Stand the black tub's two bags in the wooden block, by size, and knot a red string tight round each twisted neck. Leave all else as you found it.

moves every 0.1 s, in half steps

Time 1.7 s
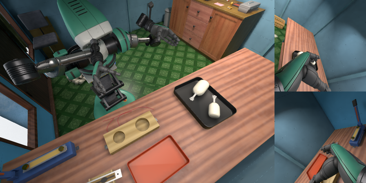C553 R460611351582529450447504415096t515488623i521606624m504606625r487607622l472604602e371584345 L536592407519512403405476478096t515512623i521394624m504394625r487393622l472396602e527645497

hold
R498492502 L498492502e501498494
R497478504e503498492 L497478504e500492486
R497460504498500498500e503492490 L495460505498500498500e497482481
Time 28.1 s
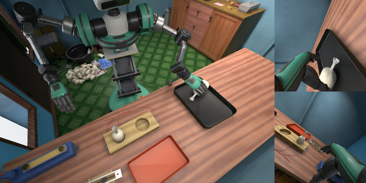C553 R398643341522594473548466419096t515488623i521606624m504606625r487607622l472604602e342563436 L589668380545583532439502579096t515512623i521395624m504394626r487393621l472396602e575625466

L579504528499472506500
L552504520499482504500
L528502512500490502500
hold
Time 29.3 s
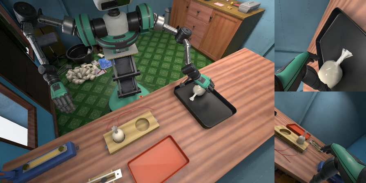C553 R398644341522594473548466419096t515488623i521606624m504606625r487607622l472604602e342563436 L604675387537585538428500569096t515512623i521395624m504394626r487393621l472396602e577624470

L514550516
L510546512
L507538509
L505526507
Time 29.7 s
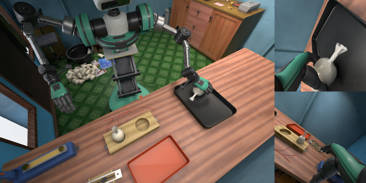C553 R398644341522594473548466419096t515488623i521606624m504606625r487607622l472604602e342563436 L606684390537585538428500569096t515512623i521395624m504394626r487393621l472396602e576626472

L503518505
hold
hold
hold
Lt500491501i500505501m500505499r500506500l500503502
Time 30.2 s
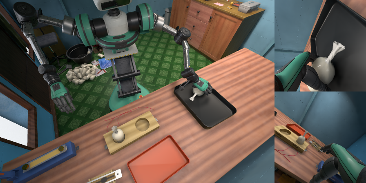C553 R398644341522594473548466419096t515488623i521606624m504606625r487607622l472604602e342563436 L606686390537585538428500569096t515512623i521395624m504394626r487393621l472396602e576627472

hold
Lt500494501i500505501r500506500l500503502
Lt500501500i500505500m500506500r500506500l500504502
Lm500506500r500506500
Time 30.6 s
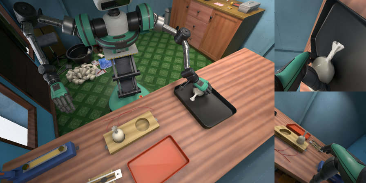C553 R398644341522594473548466419096t515488623i521606624m504606625r487607622l472604602e342563436 L606686390537585538428500569089t515506624i521403626m504401625r487402621l472401605e576627473

Li500504499m500506500r500506500l500503501
Li500504500m500506501r500506500
Li500505500m500506500r500506500
Li500506500m500505500r500506500l500504502
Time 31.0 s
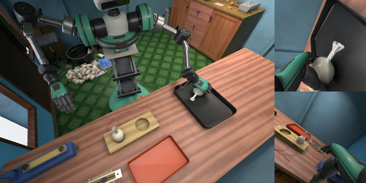C553 R398644341522594473548466419096t515488623i521606624m504606625r487607622l472604602e342563436 L606686390537585538428500569083t516507624i521409625m504409625r488410621l472403606e576627473

Li500505500m500505500r500506500l500509504
Li500505500m500505500r500506500l501514503
Li500506500m499505500r500500501l501509502
Lm500499500r500499500l500504500
Lt499492501i500501500m500501500r500501500
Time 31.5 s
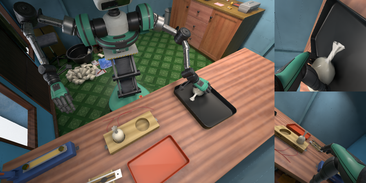C553 R398644341522594473548466419096t515488623i521606624m504606625r487607622l472604602e342563436 L606686390537585538428500569079t516508624i521415625m504413625r487413622l473416610e576627472

Lt500482502i500505500m500503499
Lt500474502i500510500m500506499r500503500
Lt501474501i500513499m500507499r500504500
Li500514499m500509499l500501500
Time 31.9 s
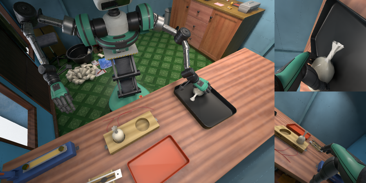C553 R398644341522594473548466419096t515488623i521606624m504606625r487607622l472604602e342563436 L606686390537585538428500569072t516501625i521415625m504413625r487413622l472416609e576627472

Li500514499r500505500
Ll500501500
Lr500505500
Lt500478500i500514499m500508499l500502500
hold
L500494500t500478499m500508499r500505499l500502500
L500482500
